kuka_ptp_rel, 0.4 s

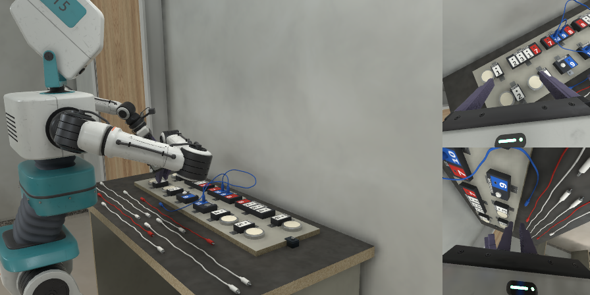R joints 69 34 -82 113 72 -47 161, 430 69 119, 17 70 -69, -97 -1 -25, 19. L joints 108 66 -116 114 75 -47 32, 541 259 143, 52 -23 -82, -39 -92 0, 128. Torso joints 356. Base. Camera -234 -1322 554, 55 81 -21, 82 -56 -3

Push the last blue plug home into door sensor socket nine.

R: PTP_REL {A1 -11.39, A2 0.93, A3 2.07, A4 -2.27, A5 -3.78, A6 8.67, A7 7.68}
L: PTP_REL {A1 0.20, A2 0.07, A3 0.08, A4 0.06, A5 0.22, A6 -0.19, A7 -0.12}
SET_torso({t1 -1.5})
